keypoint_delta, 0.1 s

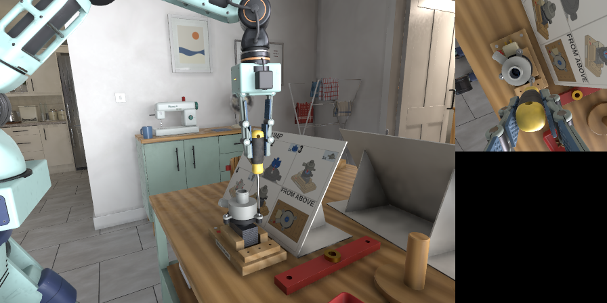R 63 109 572, 0 100 0, 95 0 31, 31. Base. Camera 374, -1 20 98, 100 4 0

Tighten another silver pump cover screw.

R502502501507500524493500476 B500500500
